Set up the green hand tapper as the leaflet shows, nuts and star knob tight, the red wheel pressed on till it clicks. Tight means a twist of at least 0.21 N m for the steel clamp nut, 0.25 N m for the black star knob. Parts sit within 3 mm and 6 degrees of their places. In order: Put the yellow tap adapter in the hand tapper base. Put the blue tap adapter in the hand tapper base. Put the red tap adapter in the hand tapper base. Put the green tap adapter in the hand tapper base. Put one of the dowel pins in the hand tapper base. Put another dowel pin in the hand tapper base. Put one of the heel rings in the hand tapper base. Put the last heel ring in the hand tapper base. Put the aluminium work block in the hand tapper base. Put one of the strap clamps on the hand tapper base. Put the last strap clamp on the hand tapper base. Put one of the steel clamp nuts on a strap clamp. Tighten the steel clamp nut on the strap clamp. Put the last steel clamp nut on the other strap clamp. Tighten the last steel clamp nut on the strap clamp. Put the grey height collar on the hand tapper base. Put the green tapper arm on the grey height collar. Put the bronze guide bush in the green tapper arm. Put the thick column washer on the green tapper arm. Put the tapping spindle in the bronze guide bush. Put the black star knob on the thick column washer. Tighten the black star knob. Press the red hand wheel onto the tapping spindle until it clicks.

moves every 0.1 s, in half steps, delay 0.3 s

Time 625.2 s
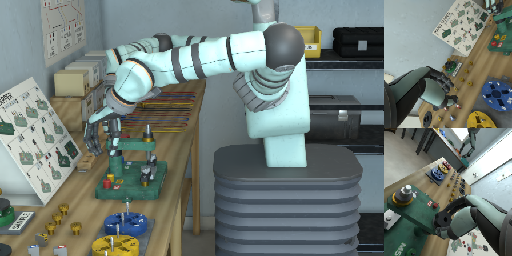C515 R441616682500600501458501409037t513514604i520564605m505564605e472568773 L449602580500600500592500460019t513476605i520445605m505445605e540544562

R502496502500606502500
R502496502502606502500
R501496504502604502500
R501496504502604502500
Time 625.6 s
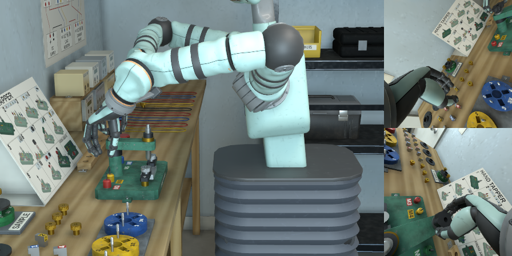C515 R441616682501600500405501468037t513514604i520564605m505564605e471555762 L448602580500600500592500460019t513476605i520445605m505445605e540544562

R501496504502606500500
R504496503502598502500
R504496503502560502500t499513498m500494499
hold
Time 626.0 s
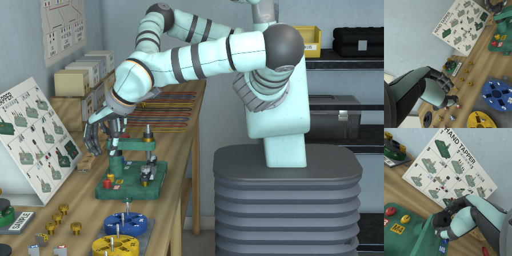C515 R441616682501600500412501547037t514514605i520563605m505563605e473543739 L448602580500600500592500460019t513476605i520445605m505445605e540544562

Rt500511498i499495499m501495499
Rt500510499i499496500
Rt500508499i499497499m500496499
R504496503500494500500t500503500i500499500m499499500
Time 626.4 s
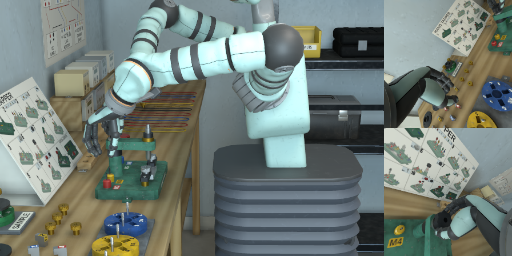C515 R441616682500600500427500568037t513514604i520563605m505564605e476541731 L448602580500600500592500460019t513476605i520445605m505445605e540544562

R502496502500482500500t499500500i500501500m499500500
R502496502500448500500t500499500i500501500m500501500
R504498503500414500500t499499500i500502500m500502500
R504498503498398500500t499498500i500502500m500503500
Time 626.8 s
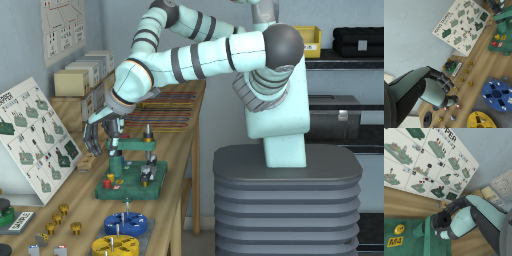C515 R440616682500600501423500564039t514512605i520564605m505564606e475541733 L448602580500600500592500460019t513476605i520445605m505445605e541544562

R504498503498396500500t499496500i500505500m500505500
R502498502498396500500m500505500
R502498500498396500500t500498500m500503500
R502498500500394500500i500501500
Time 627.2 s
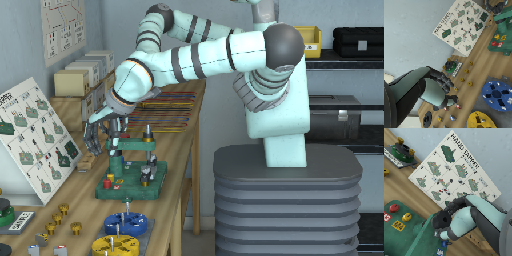C515 R441616682500600501400500498044t513510605i520567605m505567606e471550754 L448602581500600500592500460019t513476605i520445605m505445605e540544562

R502496502498394500500
R501496504496396499500
R499496504498396500500
R500496502498396500500
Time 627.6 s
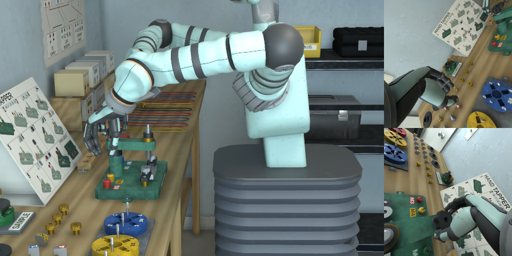C515 R441616682501600502432502426049t513508605i520570605m505570606e471563771 L448602580500600500592500460019t513476605i520445605m505445605e541544562

R502498500496396499500
R502498500498398500500
R502496500498396500500
R502496500498396498500
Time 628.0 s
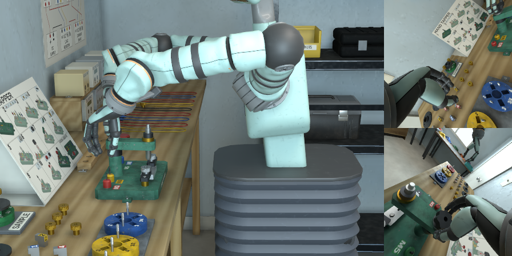C515 R441616682500600501505501400049t513508605i520570605m505570606e470574769 L448602581500600500592500460019t513476605i520445605m505445605e541544562

R502496500500404500500
R504496501500440500500
hold
hold
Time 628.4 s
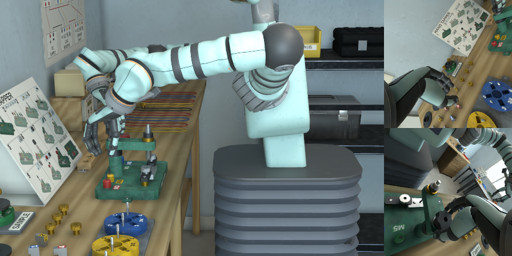C515 R440616682500600500574500432049t513508605i520570605m505570606e467578752 L448602580500600500592500460019t513476605i520445605m505445605e541544562

hold
R502498502t500503500i500497500m500497500
Rt500505500i500495500m500495500
Rm500495500
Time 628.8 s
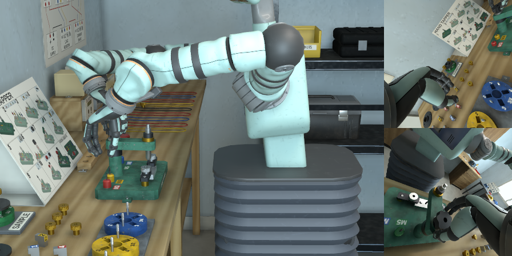C515 R441616682500600500579500439049t513508605i520570605m505570606e467577749 L449602581500600500592500460019t513476605i520445605m505445605e541544562

Rt500505500i500495500m500494500
Rt500504500i500495500m500494500
Rt499500500i500499500m500499500
Rt500505499i500498500m500498499
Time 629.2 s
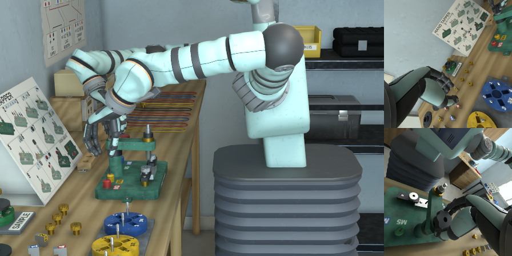C515 R441616682500600500579500439040t513513605i520565605m505565606e467577749 L448602580500600500592500460019t513476605i520445605m505445605e541544562

Rt501510498i500496499m500496498
R502498502500506500500t501513498i499494499m500494498
R504498503500544500500t501511498
R504496503502584502500t501512498i499493499m500492498
R503496505500602502500
R501498504498606502500
